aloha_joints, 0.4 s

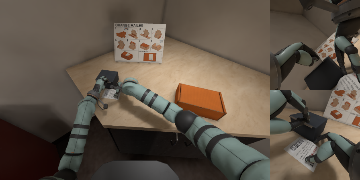R joints 54 5 -46 69 42 -65 90, 549 129 15, -5 54 -84, 100 -1 -6, 77, tips 13 8 105, 18 73 105, 3 123 91. L joints 11 4 0 101 54 -18 -37, 572 173 89, 83 -24 -50, -48 13 -87, 0, tips 11 -44 100, 17 -43 103, 4 -46 104. Torso joints 315. Base. Head 0 45. Camera 106 1 533, 67 0 -75, 0 -100 0
[0.198, 0.076, -0.007, 1.770, 0.935, -0.317, -0.647, 0.00, 0.011, -0.044, 0.100, 0.017, -0.043, 0.103, 0.004, -0.046, 0.104, 0.949, 0.091, -0.808, 1.209, 0.739, -1.131, 1.573, 0.96, 0.013, 0.008, 0.105, 0.018, 0.073, 0.105, 0.003, 0.123, 0.091, 0.315, 0.000, 0.000, 0.000, 0.001, 0.780]

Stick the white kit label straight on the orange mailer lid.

[0.202, 0.075, -0.004, 1.766, 0.934, -0.322, -0.644, 0.00, 0.019, -0.072, 0.079, 0.016, -0.021, 0.091, 0.004, -0.033, 0.098, 0.937, 0.092, -0.809, 1.234, 0.734, -1.150, 1.587, 0.95, 0.013, 0.008, 0.105, 0.017, 0.070, 0.105, 0.003, 0.122, 0.092, 0.315, 0.000, 0.000, 0.000, 0.001, 0.780]
